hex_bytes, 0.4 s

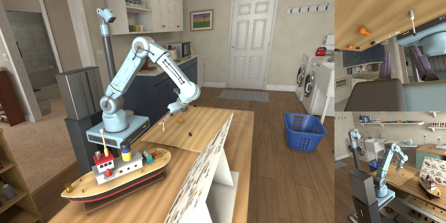R 24 421 997, -39 77 50, -79 1 -62, 39. Base. Camera 1390, -2 39 92, 100 6 0

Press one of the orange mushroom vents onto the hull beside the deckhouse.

87A431A547E45E37E073F800800800
